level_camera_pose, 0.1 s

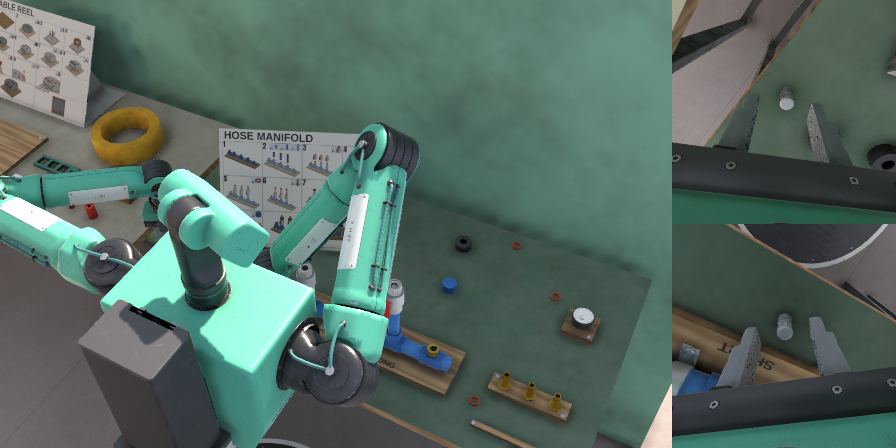R -191 1406 1042, 0 100 0, -99 0 -15, 46. L -467 1382 1315, -1 100 -1, 100 1 0, 46. Base. Camera 1443, -3 71 70, 100 5 0
R452852511500600500401500485046 L383846579499600499600501500046 B500500500

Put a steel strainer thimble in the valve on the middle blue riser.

R452852510500600500401500484046 L383846578499600500600501500046
